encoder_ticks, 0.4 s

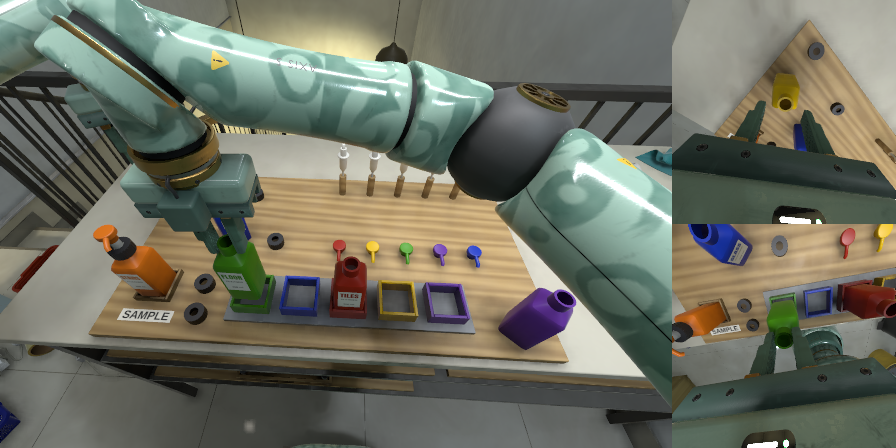R joints 104 -15 -77 82 -136 129 48, 387 150 184, 0 0 -100, 4 -100 0, 23. L joints 106 49 -83 75 133 -125 -80, 592 355 170, 0 0 -100, 49 -87 0, 50. Torso joints 236. Base. Head 2 50. Camera 188 3 465, 64 2 -77, 4 -100 0
3237,1877,1171,2977,501,3511,2599,23,3250,2600,1107,2906,3562,631,1135,50,236,0,0,2048,2071,2618

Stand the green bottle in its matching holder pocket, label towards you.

3198,1882,1149,2990,485,3483,2618,20,3222,2602,1115,2911,3531,659,1120,50,236,0,0,2048,2071,2618
